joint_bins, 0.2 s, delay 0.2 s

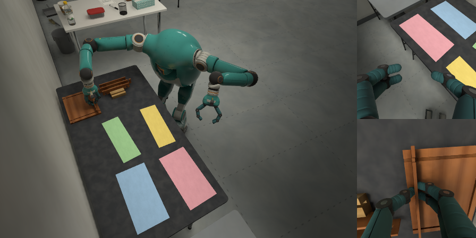R joints 100 80 -62 96 -91 90 -103, 564 -331 41, 6 -4 -100, 79 -61 7, 0, tips 0 -9 145, 12 7 146, -12 7 146. L joints 21 95 38 122 -101 88 -41, 497 422 189, 57 12 -82, 20 -98 0, 56, tips 0 37 134, 12 -36 136, -12 -36 136. Torso joints 317. Base. Camera 1263 550 1136, -58 -23 -78, -41 91 4

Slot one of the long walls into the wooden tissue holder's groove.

128 128 128 128 128 129 128 4 128 120 131 128 135 130 128 135 131 128 128 128 128 128 128 128 112 128 128 128 128 128 128 128 128 128 128 128 128 128
